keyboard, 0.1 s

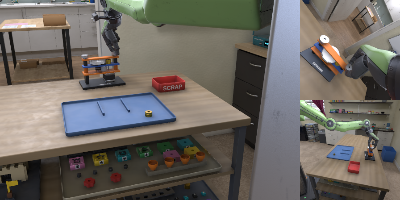R -140 256 1216, 28 96 4, -50 11 86, 10, tips 16 29 124, 15 65 125, 6 44 65, -10 41 57. Base. Camera 1245, 0 36 93, 100 1 0

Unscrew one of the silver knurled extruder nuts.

> a1 i3 q8 l4 x10
